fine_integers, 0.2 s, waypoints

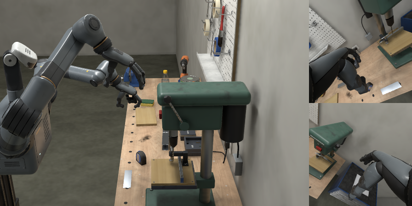R 475 -144 742, 0 0 -100, 100 0 0, 96, tips 17 -13 122, 29 106 124, 6 107 125, -18 107 121. L 455 362 419, 0 0 -100, -100 -7 0, 30, tips 17 -15 108, 27 -78 109, 6 -44 75, -13 -40 67. Camera 574 -1389 1221, 0 91 -41, 100 -1 -1
47474,-14360,74215,-22207,-22200,-12,9600,1682,-1267,12194,2905,10594,12350,560,10698,12462,-1797,10677,12109,45495,36248,41895,22937,-21458,28,2988,1724,-1471,10789,2684,-7811,10902,560,-4406,7493,-1309,-4008,6659

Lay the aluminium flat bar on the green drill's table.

47458,-14421,74229,-22206,-22202,-19,9600,1682,-1267,12195,2905,10594,12350,560,10698,12462,-1797,10676,12109,44586,38142,33576,22948,-21441,20,3006,1731,-1448,10785,2668,-7851,10932,560,-4431,7464,-1308,-3985,6730
